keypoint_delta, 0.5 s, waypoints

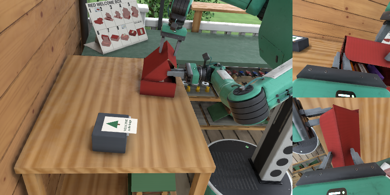R 139 434 1058, -13 99 0, -99 -13 5, 60. L 144 481 939, -100 5 2, 2 -1 100, 10. Base. Camera 605, 5 55 83, 100 -8 0

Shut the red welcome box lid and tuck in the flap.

R506503498483502501493496501 L544484421500502503499499503 B500500500
